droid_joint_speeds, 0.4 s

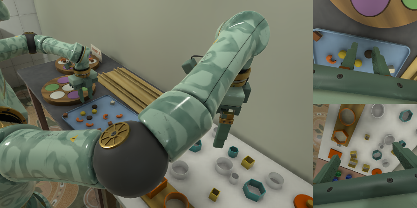R joints 156 62 -125 79 -120 134 -167, 498 -471 294, -1 0 -100, 77 64 0, 110. L joints 92 39 -82 116 121 -117 28, 457 144 52, 0 1 -100, 100 4 0, 31. Torso joints 216. Base. Camera 117 -653 634, 56 57 -59, 74 -67 5

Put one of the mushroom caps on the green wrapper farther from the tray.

[0.00, 0.00, 0.00, 0.00, 0.00, 0.00, 0.00, 0.00, -0.02, -0.23, -0.02, -0.23, -0.07, 0.03, 0.00, 0.73, 0.000, 0.000, 0.000, 0.000]
